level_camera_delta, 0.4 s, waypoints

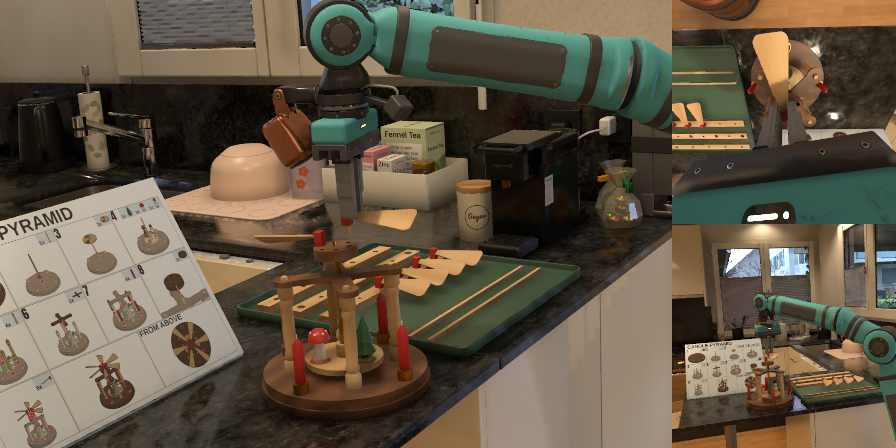R -3 307 1277, 0 100 1, -40 1 -91, 11. Camera 1469, -2 25 97, 100 8 0

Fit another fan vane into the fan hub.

R500506496499500500497
